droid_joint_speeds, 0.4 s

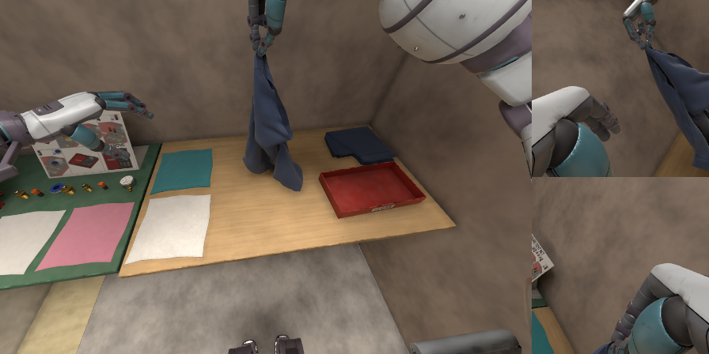R joints 103 48 -61 116 69 -66 34, 691 -54 563, 29 21 -93, 75 55 36, 0, tips 21 45 153, 26 63 154, 9 55 79. L joints 47 94 -34 130 106 -13 -18, 579 286 408, 44 -37 -82, -60 55 -57, 100, tips 21 2 154, 30 -118 155, 6 -119 155. Torso joints 525. Base. Camera 158 -9 695, 64 -7 -77, -12 -99 0

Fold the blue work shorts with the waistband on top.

[0.15, -0.02, 0.10, -0.10, 0.06, 0.03, -0.02, 1.00, 0.000, 0.000, 0.000, 0.000, 0.000, 0.000, 0.000, 0.000, 0.000, 0.01, 0.01, 0.00, 0.01, 0.00, 0.00, 0.00, 0.16, 0.000, 0.000, 0.000, 0.000, 0.000, 0.000, 0.000, 0.000, 0.000, -0.002, 0.000, 0.000, 0.000]
